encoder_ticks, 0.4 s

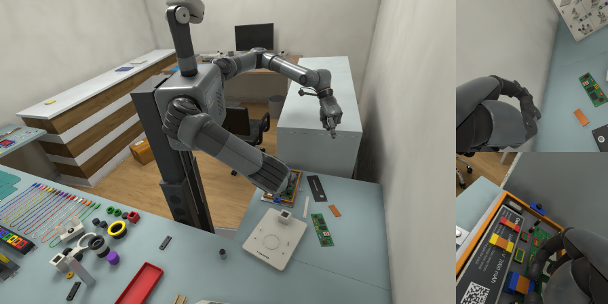R joints 64 29 -118 93 2 -22 78, 389 69 21, -1 -3 -100, 40 92 -3, 5, tips 16 31 108, 25 61 109, 6 45 63, -14 42 56. L joints 55 75 -59 115 96 -45 -22, 564 149 315, 8 -4 -100, -39 92 -7, 0, tips 35 -77 94, 30 -110 121, 6 -40 64, -13 -37 59. Torso joints 791. Base. Camera 386 -788 877, -24 78 -58, 97 20 -12
2771,2380,703,3107,2069,1801,2936,5,16,31,108,25,61,109,6,45,63,-14,42,56,2678,2900,1380,3352,3144,1539,1794,0,35,-77,94,30,-110,121,6,-40,64,-13,-37,59,791,0,0,2048

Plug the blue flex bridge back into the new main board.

2770,2379,703,3106,2069,1802,2935,6,16,30,108,25,62,109,6,45,63,-13,42,56,2678,2900,1380,3352,3144,1539,1794,0,35,-77,94,29,-110,121,6,-40,64,-13,-37,60,791,0,0,2048
